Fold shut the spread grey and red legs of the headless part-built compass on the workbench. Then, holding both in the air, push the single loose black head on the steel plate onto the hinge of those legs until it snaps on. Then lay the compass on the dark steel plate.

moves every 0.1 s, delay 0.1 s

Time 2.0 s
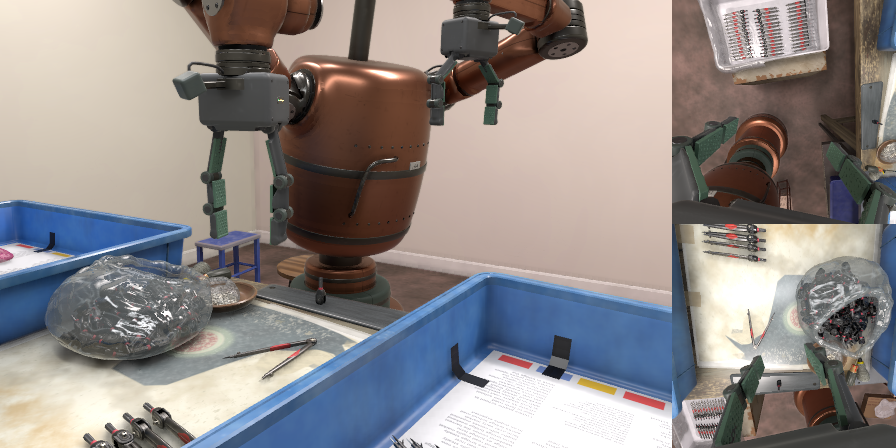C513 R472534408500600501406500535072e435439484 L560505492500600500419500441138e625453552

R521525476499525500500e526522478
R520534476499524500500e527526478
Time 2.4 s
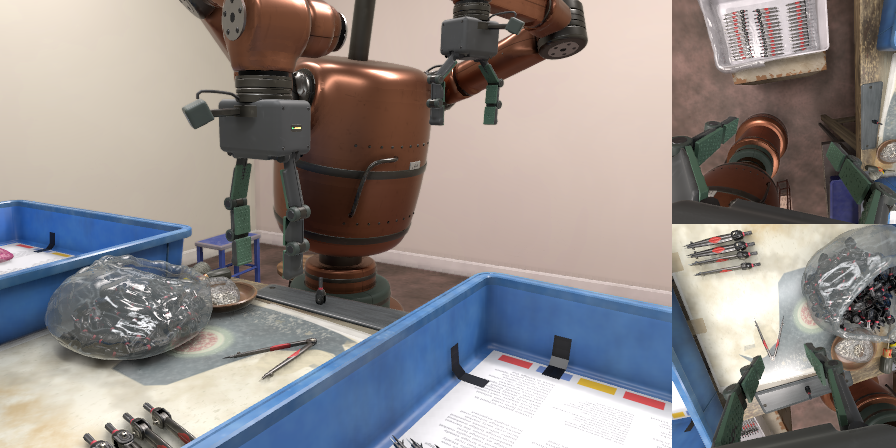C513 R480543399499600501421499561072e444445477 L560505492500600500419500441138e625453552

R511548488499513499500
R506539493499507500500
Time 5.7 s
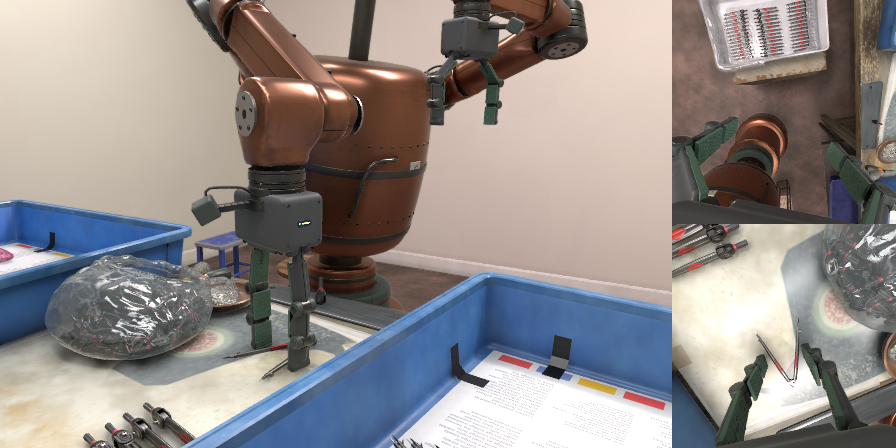C513 R483566393500600500432500573057e457460468 L560505492500600500419500441138e625453552

R499500501500500500490
R500501501500500500490
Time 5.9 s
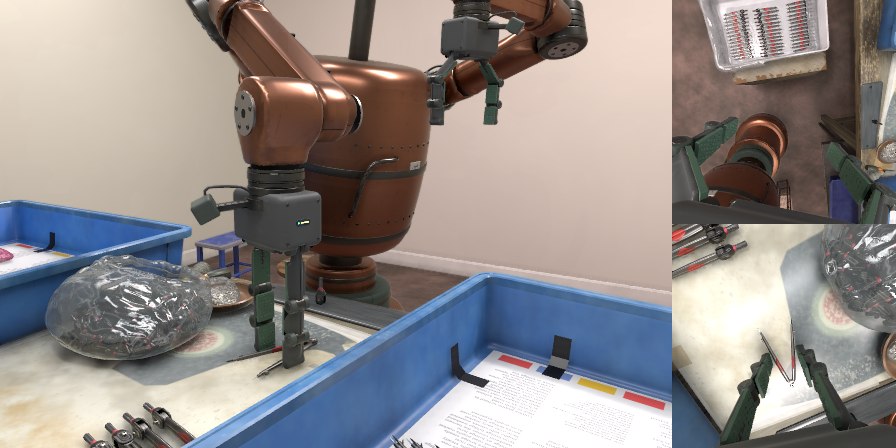C513 R483566393500600500432500573039e457459468 L560505492500600500419500441138e625453552

R500501500500500500490
R500501500500500500490
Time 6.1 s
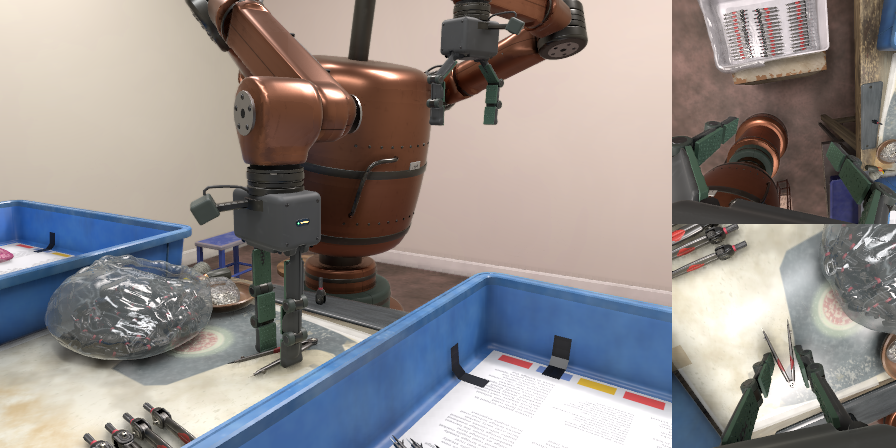C513 R483566393500600500432500573035e456459468 L560505492500600500419500441138e625453552

R500500500500500500490
R500500500500500500490
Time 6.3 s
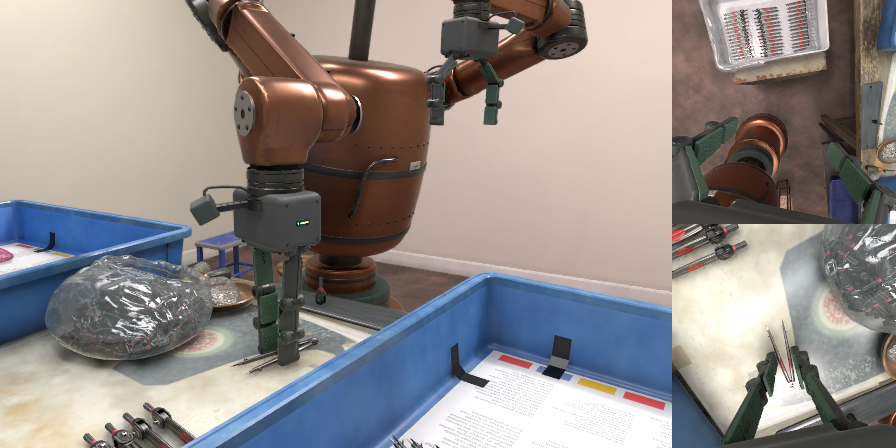C513 R483566393500600500432500573027e456459468 L560505492500600500419500441138e625453552

R500500501500500500473
hold
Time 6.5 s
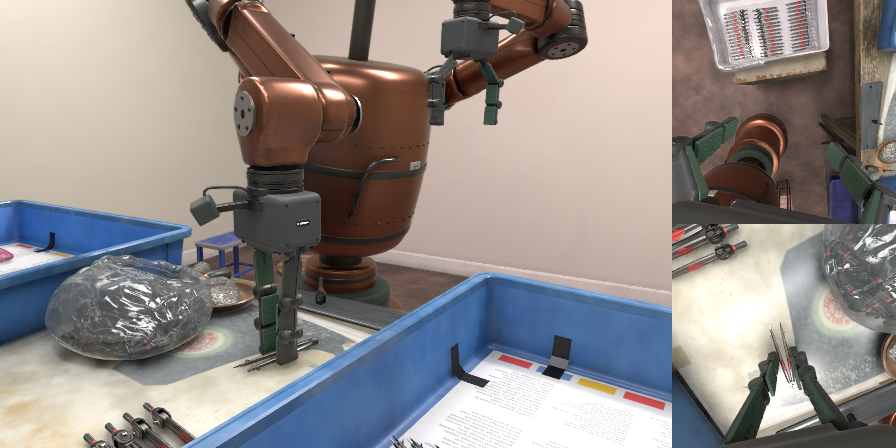C513 R483566393500600500432500573018e456459468 L560505492500600500419500441138e625453552

hold
hold
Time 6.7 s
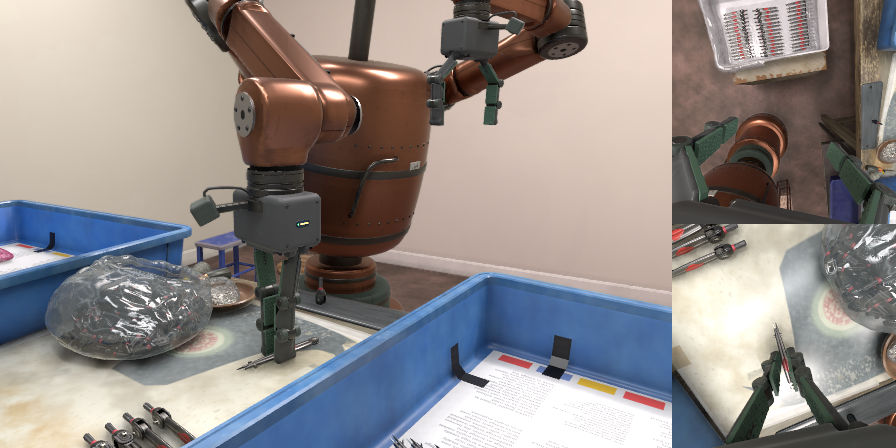C513 R483566393500600500432500573013e456459468 L560505492500600500419500441138e625453552

hold
hold
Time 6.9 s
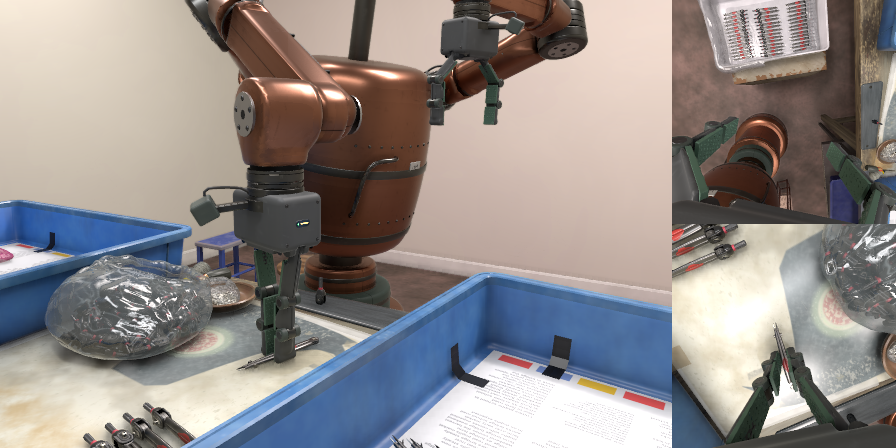C513 R483566393500600500432500573012e456459468 L560505492500600500419500441138e625453552

hold
hold
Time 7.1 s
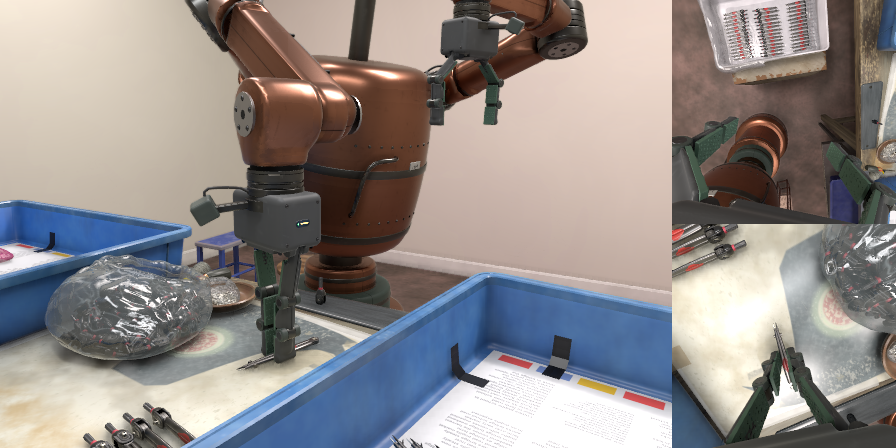C513 R483566393500600500432500573012e456459468 L560505492500600500419500441138e625453552

hold
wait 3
R500496500 L495502497499499500460
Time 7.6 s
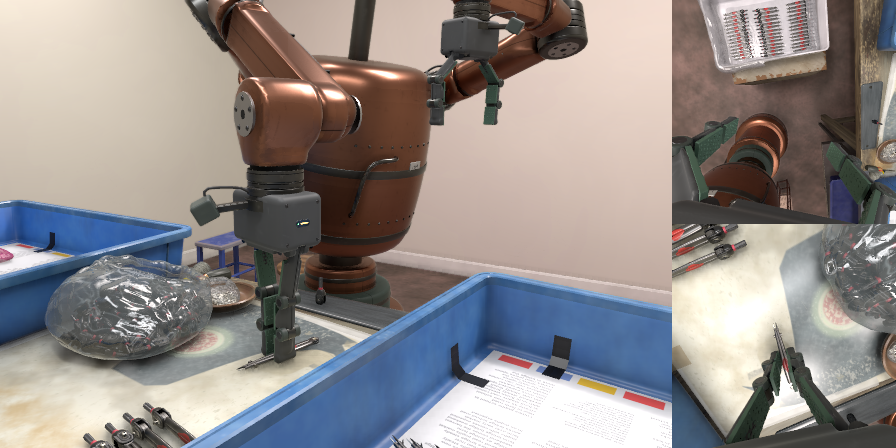C513 R483566393500600500432500573012e456459468 L560505492500600500419500441138e625453552

R500492500 L489505491499498501460
R500484501500501499500 L478511482498495502460
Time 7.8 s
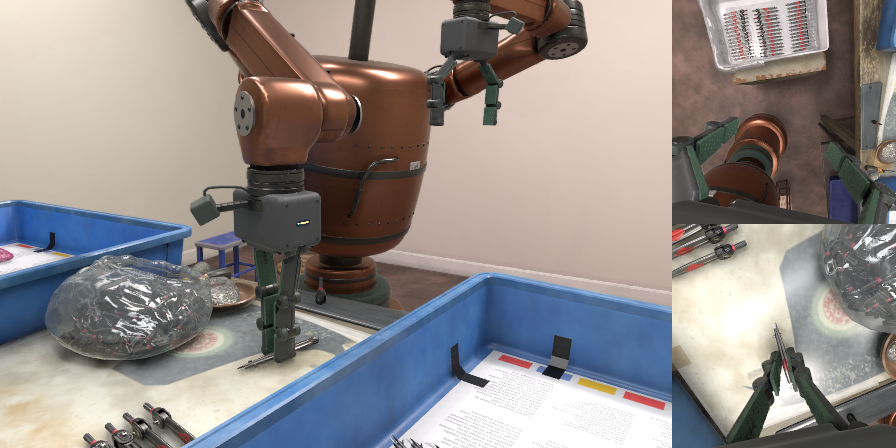C513 R483566393500600500432500573012e456459468 L560505492500600500419500441137e625453552

R499477503501501499500 L468516473496493503460
R498471506502502498500 L460520466495491504460
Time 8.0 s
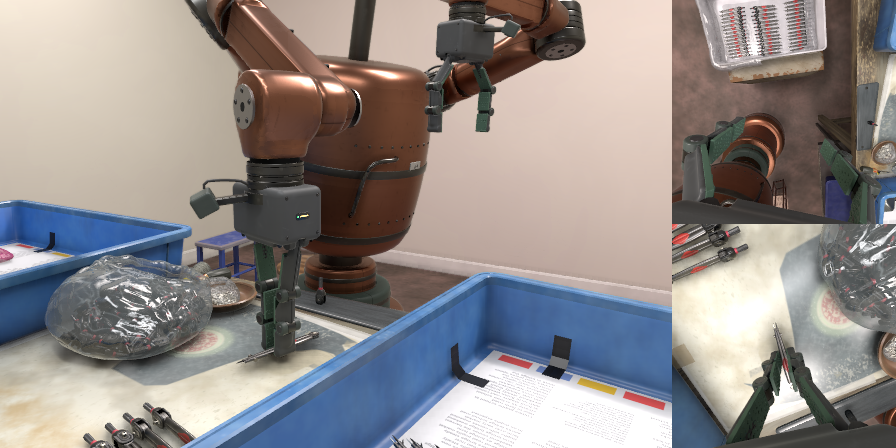C513 R483564393500600500432500574012e456458469 L556507489499600499421499439118e623454550

R497468508503502497500 L455522463494491505460
R497467511504503495500 L452524460494490505460
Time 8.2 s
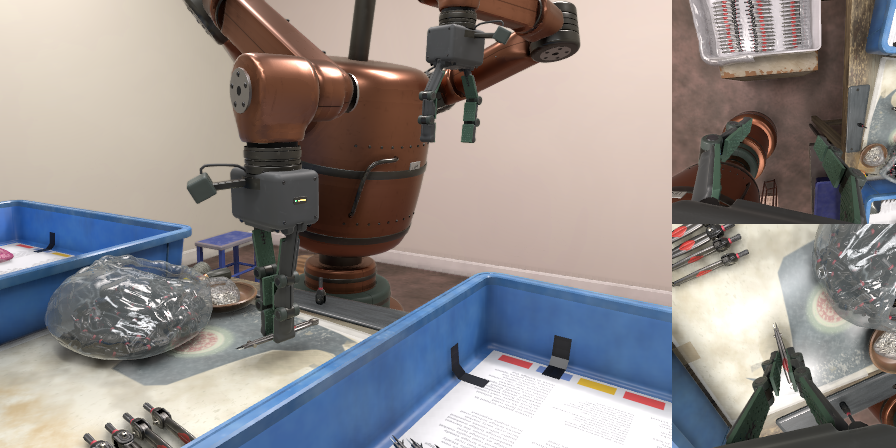C513 R483559394501600501433500574012e454456470 L549510483497600496424495435100e619456546

R496467513505503494500 L451524459493490505460
R495468515506504493500 L451525459493489505460e461513477
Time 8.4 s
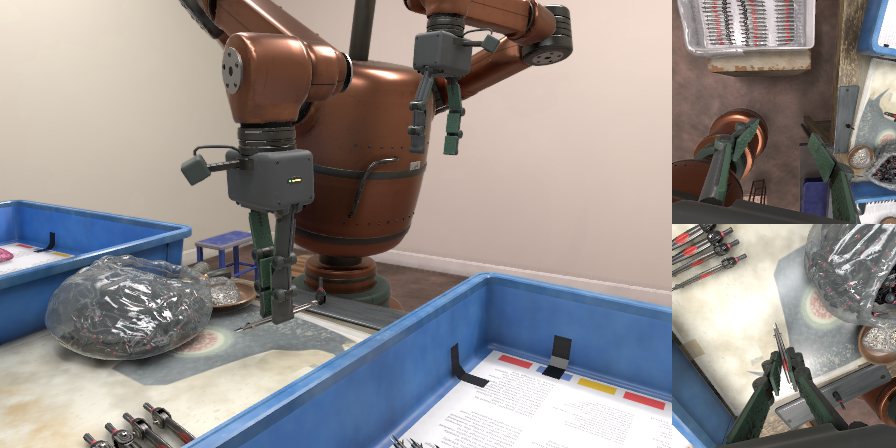C513 R482555395503600502434501575012e451454471 L544513479495600494427493432087e613458542

R495468516506504493500 L451525459493489505460
R495469517506504492500 L451524459493489505463
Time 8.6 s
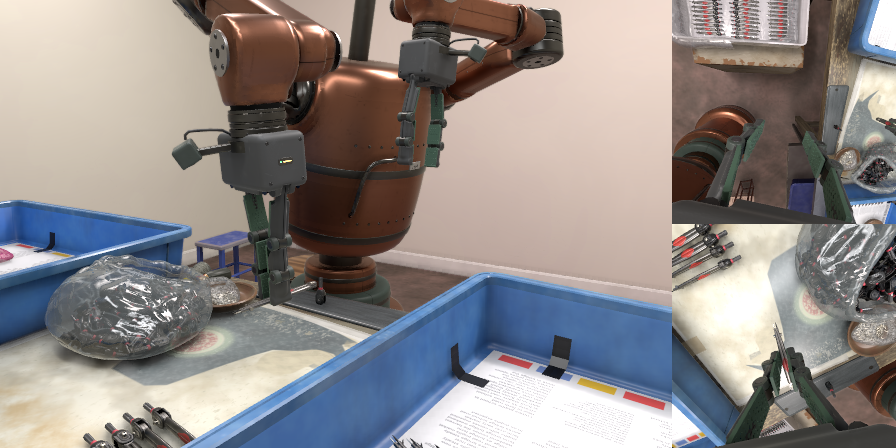C513 R482550397507600505435501576012e447452473 L536517472493599491431489428068e607461538

R495470518507505492500 L451524459493490505500
R494472519507505492500 L451525459493490506500
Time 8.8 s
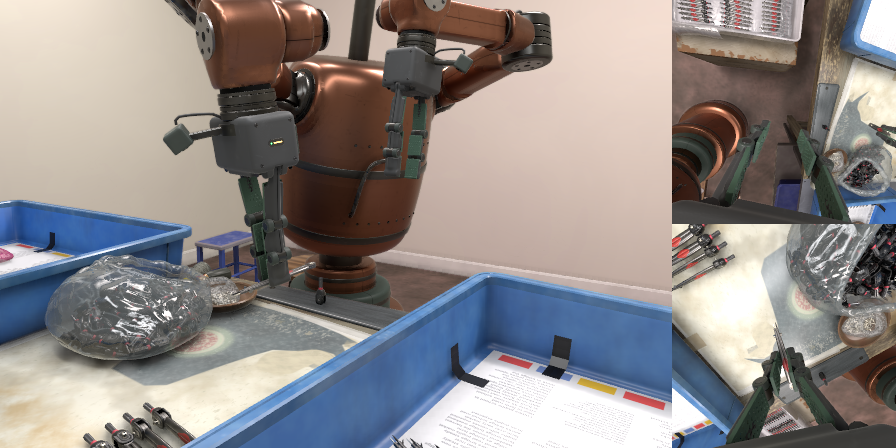C513 R481544401512599508438502578012e443451474 L527522464491599487437484424046e600463535

R494472520508505491500 L451526459493490506500
R494474520507505491500 L453529460493489505500e451519487
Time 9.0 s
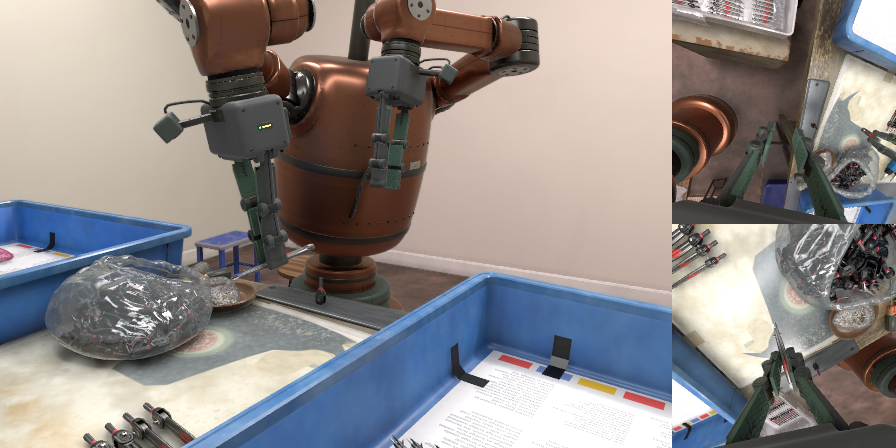C513 R480540404517598511440501580012e439450476 L519526457489598483442480421031e593466532

R494475519507505491500 L454531461493490505500
R494478517507505492500 L457536464493491504500
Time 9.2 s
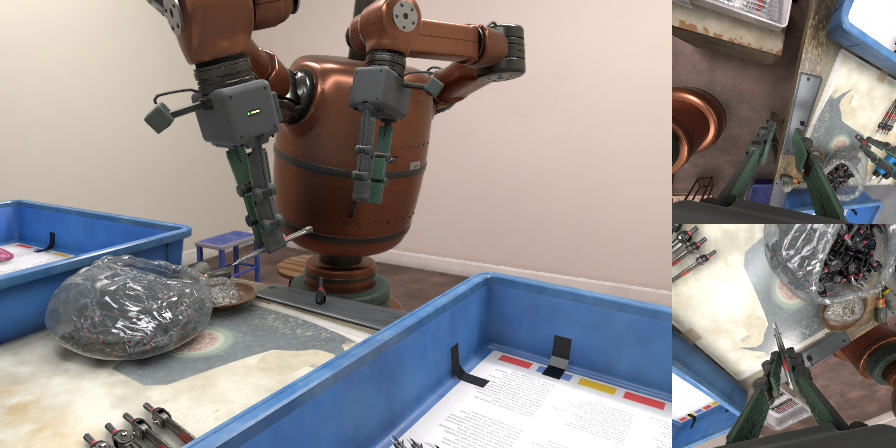C513 R479536406521597514442501581012e435449478 L513529453488597481446477419031e585469529

R495481516506504493500 L461541468494492504500
R497486512505503495500 L470544474495493504500
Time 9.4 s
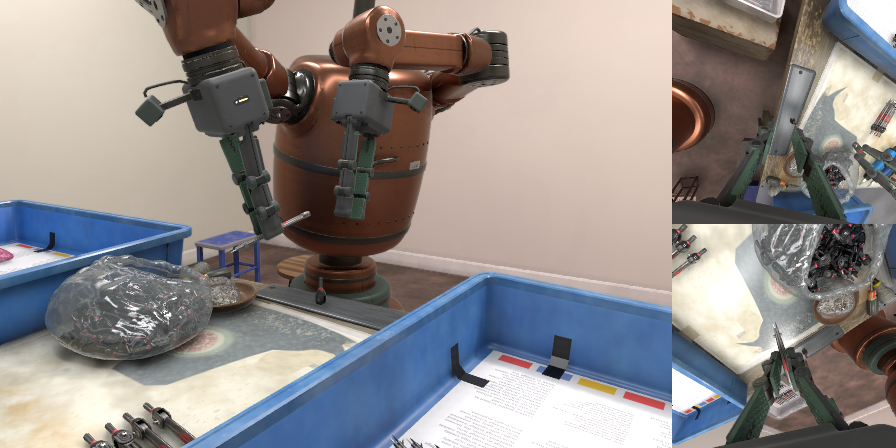C513 R478532409527595517445501583012e430449479 L505536445487596476451473417031e576472528

R498490508 L479542481496495503500
R499494505502501498500 L487535489
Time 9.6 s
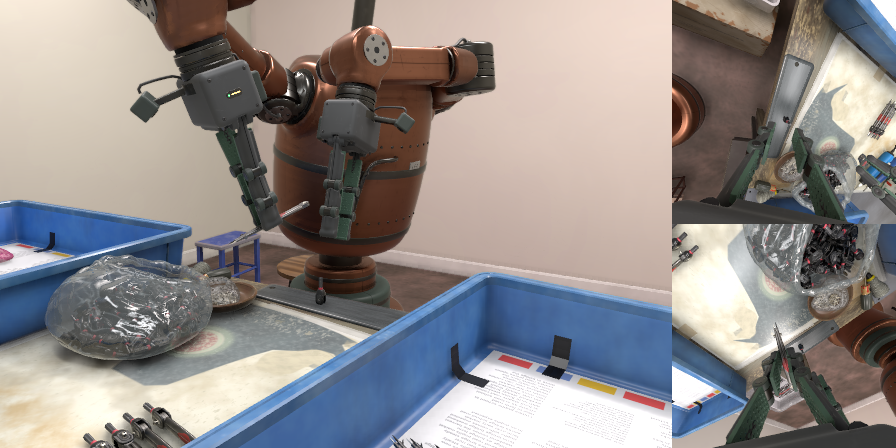C513 R477530411530593519446500584012e428450481 L500543441486595474455470416031e569477527

R500496503 L494525495
L497514498498499500500
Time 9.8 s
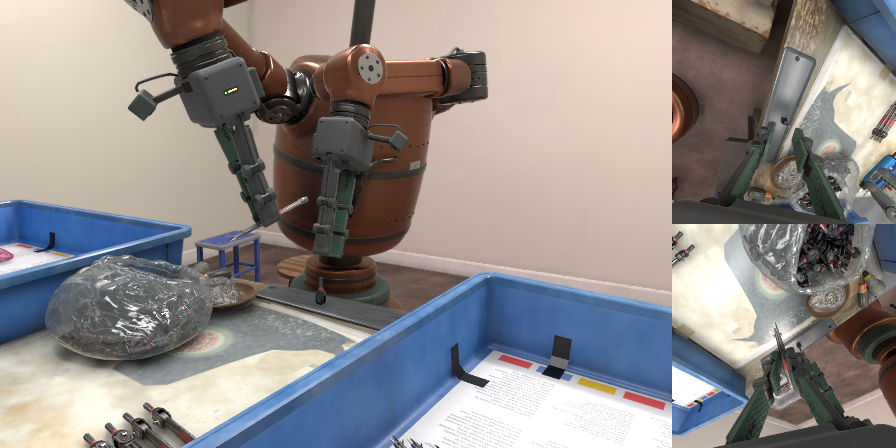C513 R477529412531593520447500585012e427450481 L498549439485595472457469415031e566482527

L499507500
hold
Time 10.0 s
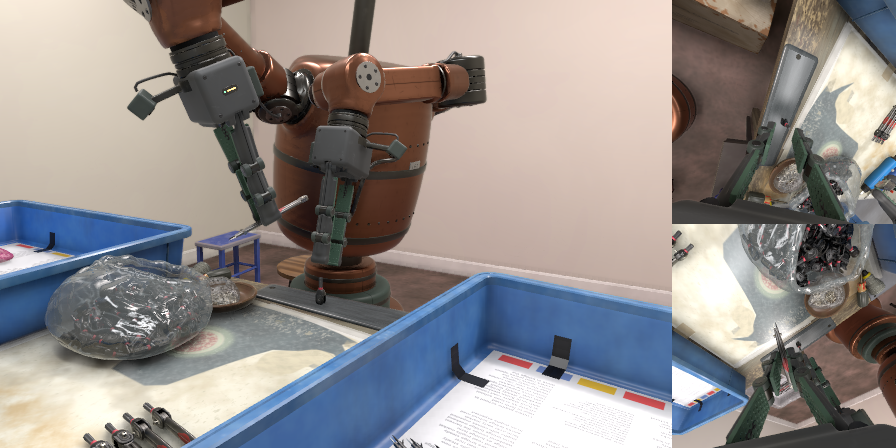C513 R477529412532593520447500585012e426450481 L497551439486595472457468415031e565484526

hold
hold
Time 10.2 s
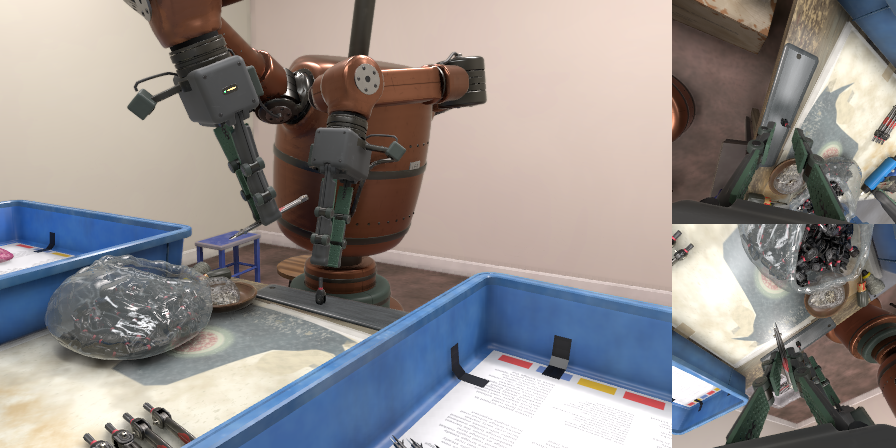C513 R477529412532593520447500585012e426450481 L497551439486595471457468416031e565484526

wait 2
L501499500
R501499501
hold
L501499501
hold
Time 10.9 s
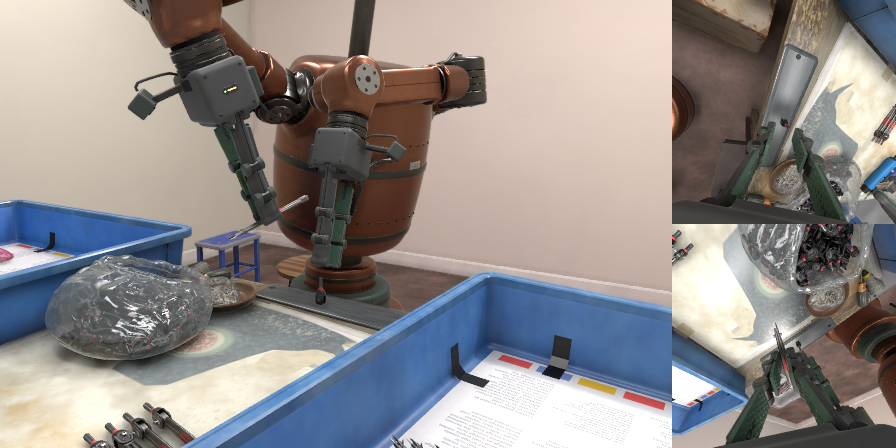C513 R477529412532593520447500585012e426450481 L497551439486595471457468416031e565484526

hold
hold
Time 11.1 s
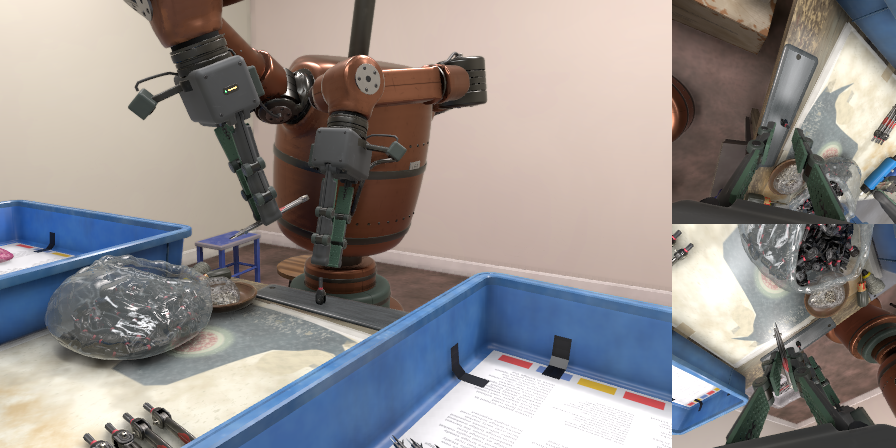C513 R477529412532593520447500585012e426450481 L497551439486595471457468416031e565484526

L499503498
L498509496501501500500
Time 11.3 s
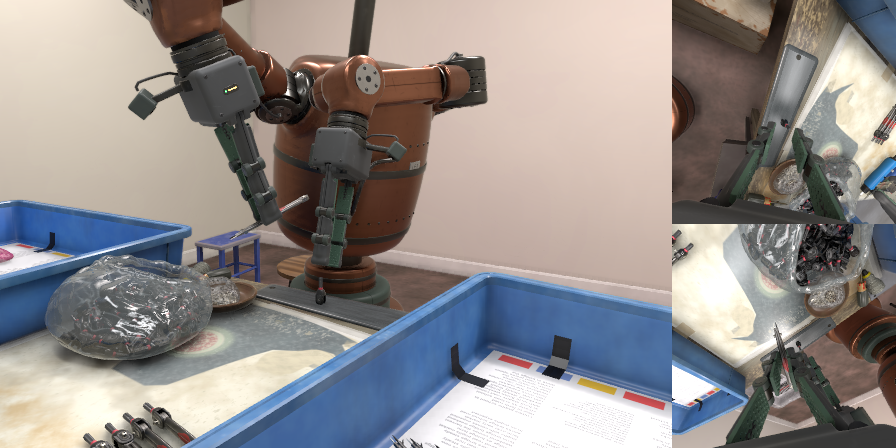C513 R477529412532593520447500585012e426450481 L497551439486595471457468416031e565484526

L497517494e483508500
L496523492
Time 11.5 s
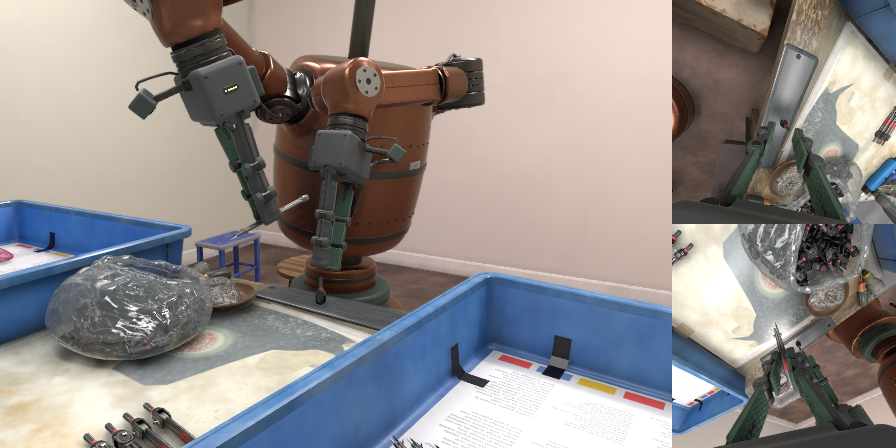C513 R477529412532593520447500585012e426450481 L497553438486595472457468416032e564485527

L495524492
L496522492
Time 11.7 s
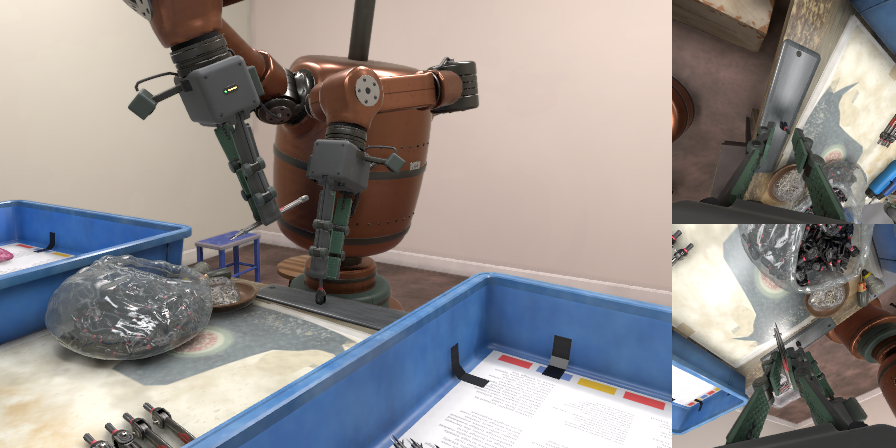C513 R477529412532593520447500585012e426450481 L496557437485595472457469416031e561486527

L497517494500500500500
L498512497
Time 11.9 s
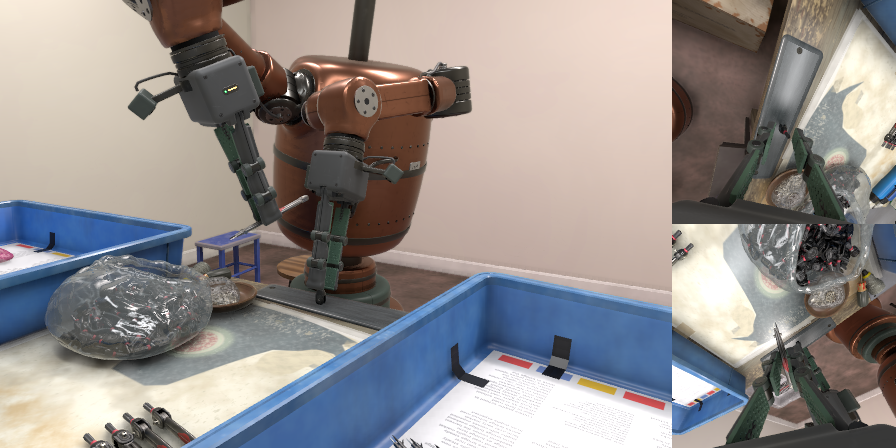C513 R477529412532593520447500585012e426450481 L496560435485595472456469416031e558489527

hold
hold
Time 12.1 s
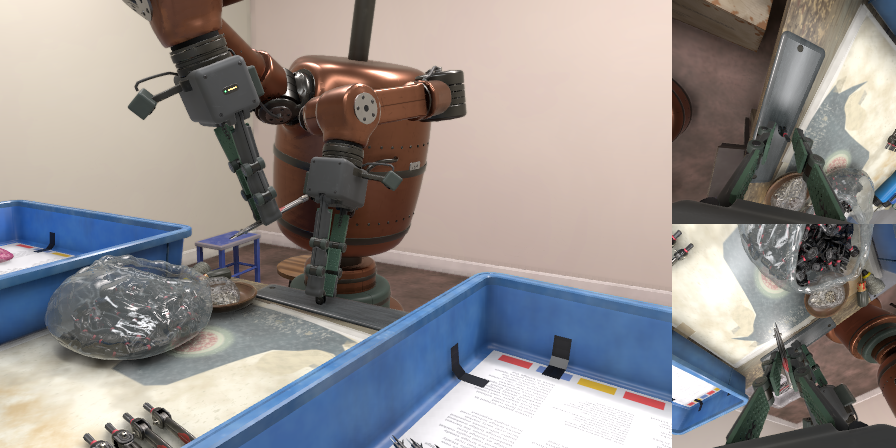C513 R477529412532593520447500585012e426450481 L495562435485595473456469415031e555491527

L501500500
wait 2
L500500500500500500468
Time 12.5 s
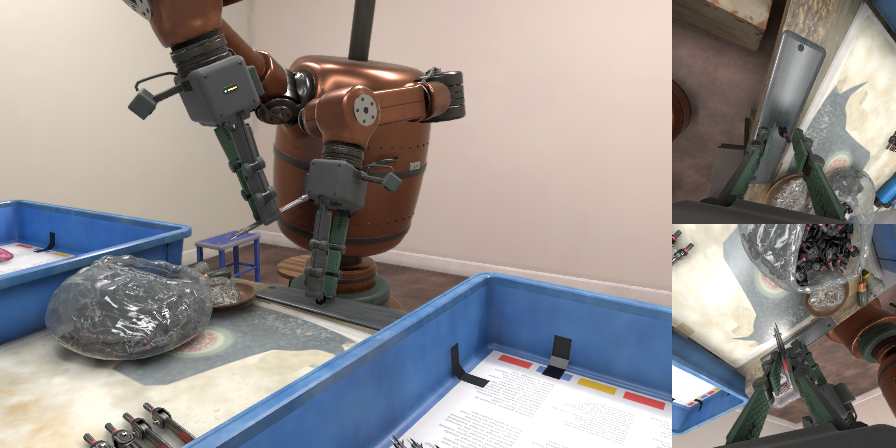C513 R477529412532593520447500585012e426450481 L495563435485595473456469416031e555491528

hold
hold
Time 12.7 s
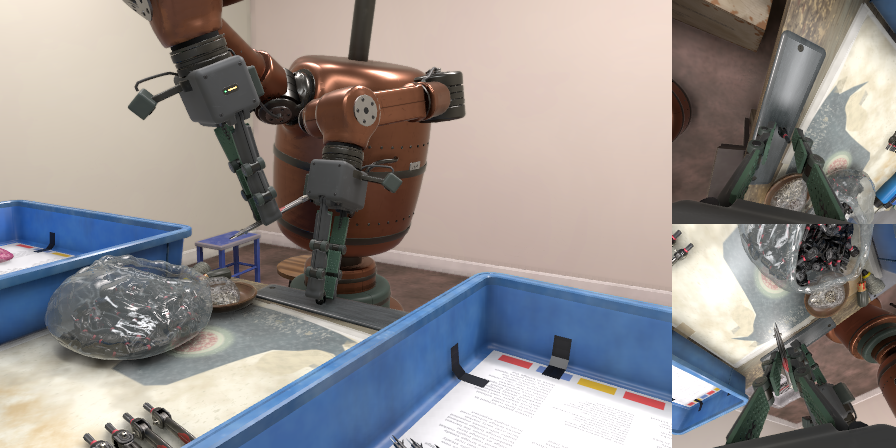C513 R477529412532593520447500585012e426450481 L495563435485595472456469416031e555491528

L500499500
hold
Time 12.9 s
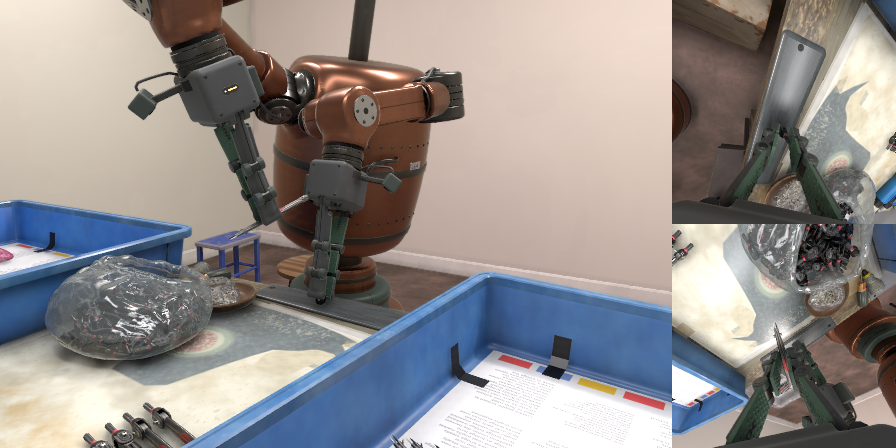C513 R477529412532593520447500585012e426450481 L495563435485595473456469416014e554491528

hold
hold
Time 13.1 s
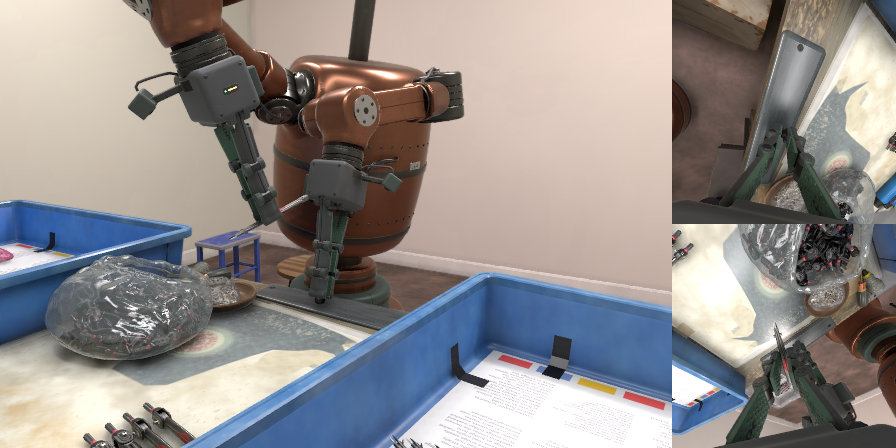C513 R477529412532593520447500585012e426450481 L495563435485595473456469416010e554491528

hold
hold
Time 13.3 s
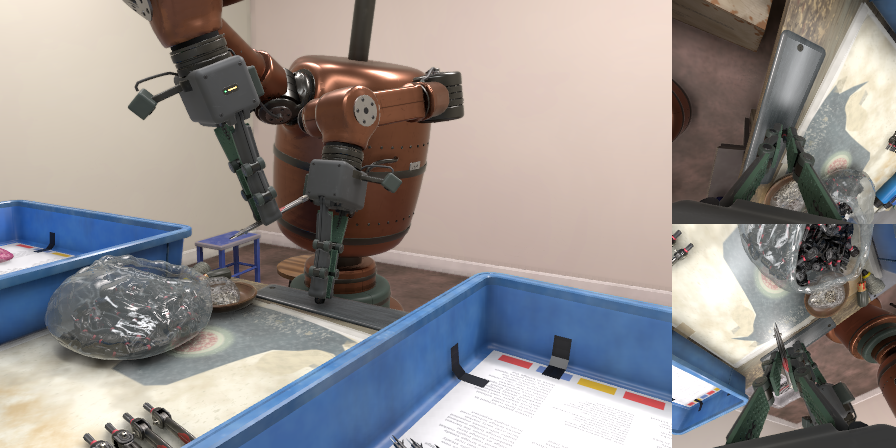C513 R477529412532593520447500585012e426450481 L495563435485595473456469416010e554491528

hold
hold
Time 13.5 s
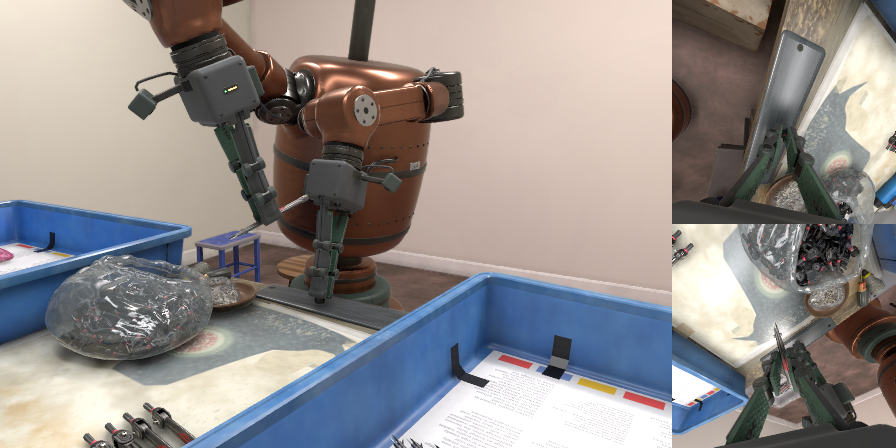C513 R477529412532593520447500585012e426450481 L495563435485595473456469416010e554491528

hold
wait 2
L500493501
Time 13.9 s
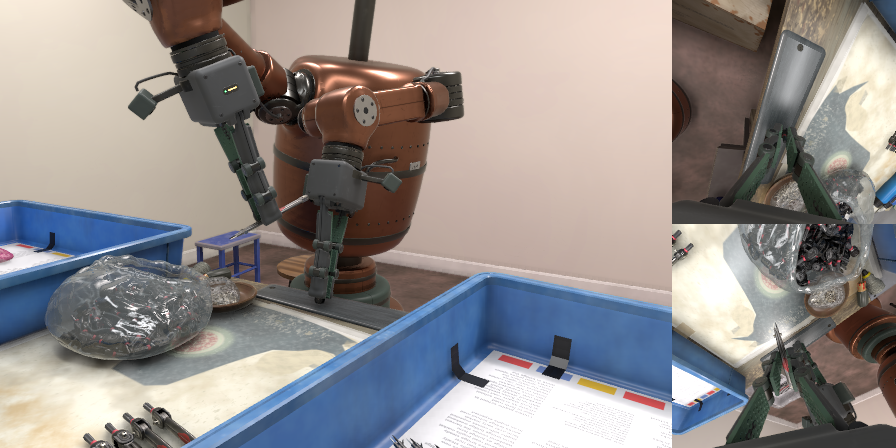C513 R477529412532593520447500585012e426450481 L495563435485595473456469416009e554491528

L501484500499501501500
L502467499496503503500
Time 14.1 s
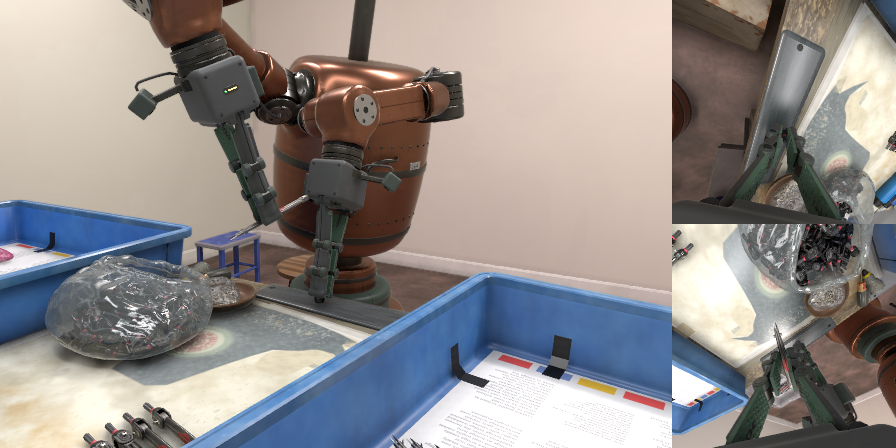C513 R477529412532593520447500585012e426450481 L495562435485595473456469416009e554491528

L505454498493506506500e543477495
L507450497489508510500e559478496
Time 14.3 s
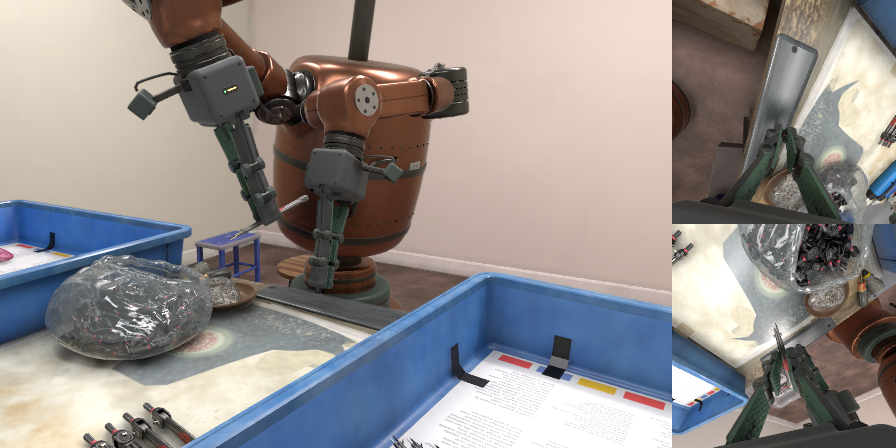C513 R477529412532593520447500585012e426450481 L495557434484594471455466417009e557489527

L509452497487511513500e567485499
L509458497485512515500e569495503
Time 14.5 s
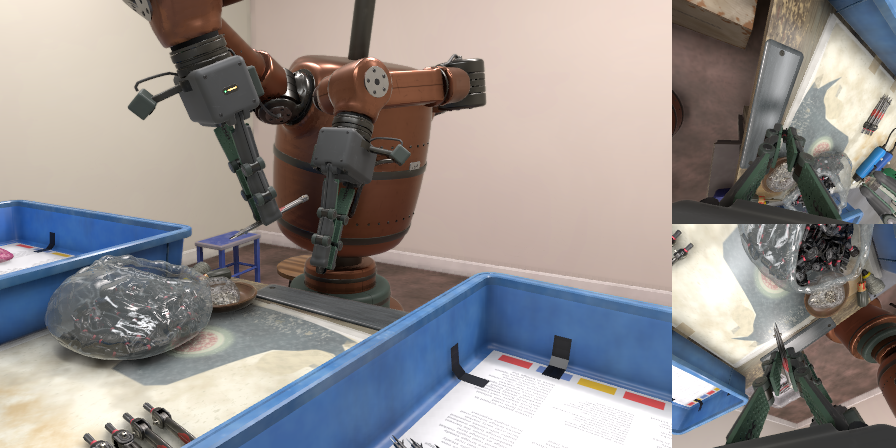C513 R477529412532593520447500585012e426450481 L496549434478591466454459421009e565485526

L509464497484513516500
L509469497484513516500
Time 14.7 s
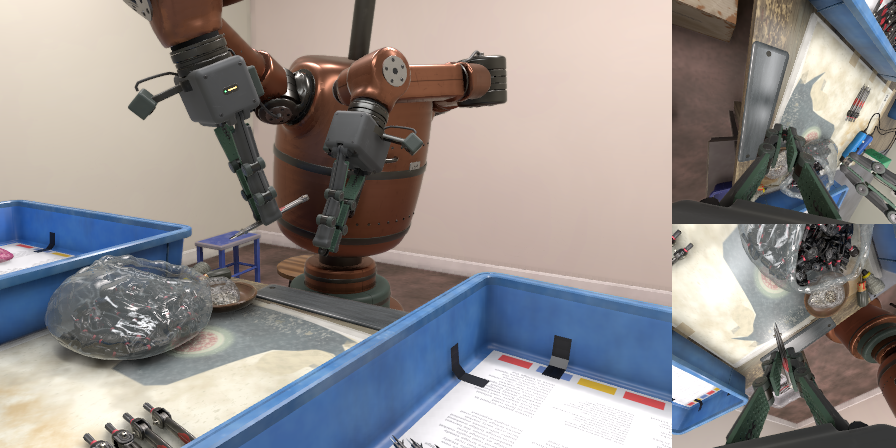C513 R477529412532593520447500585012e426450481 L498544433471588462452452426009e576483527

L510472497484513516500
L510473497484513516500
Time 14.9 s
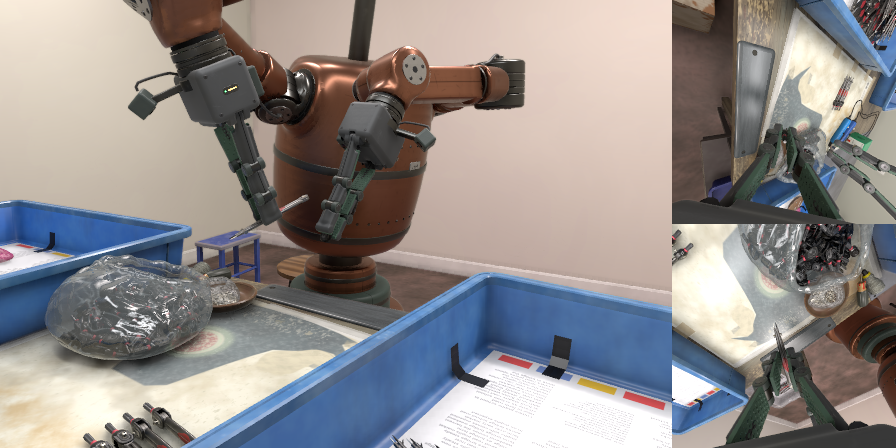C513 R477529412532593520447500585012e426450481 L499538432458579456452439437009e586485528

L510473496483513516500
L509473496483512516500
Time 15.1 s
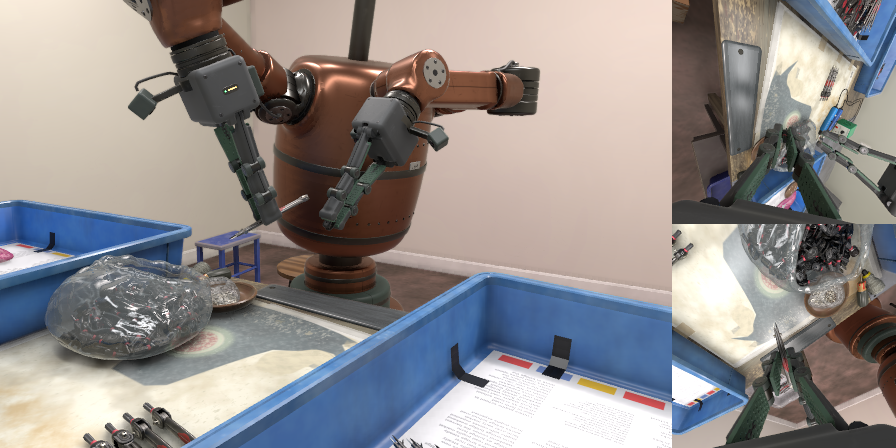C513 R477529412532593520447500585012e426450481 L501534432448571452454430446009e594488529

L508474495483512515500
L505476494484512515500
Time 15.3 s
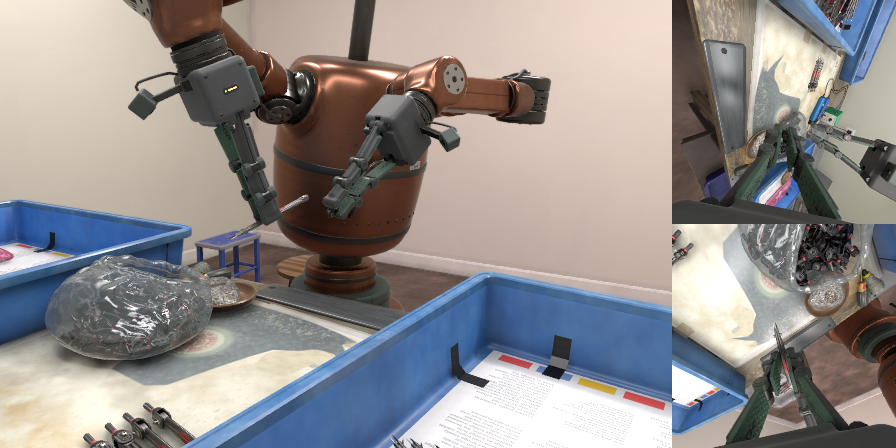C513 R477529412532593520447500585012e426450481 L502529431439562450457421456009e600492531

L502479492485512514500e512523507
L496484490487510512500
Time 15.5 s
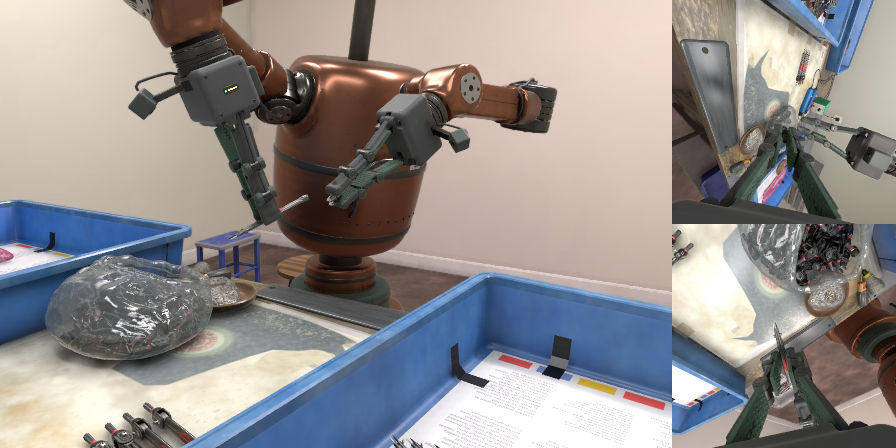C513 R477529412532593520447500585012e426450481 L503526430431552449461415466009e604496533

L492489488489508510500
L489496489493505507500
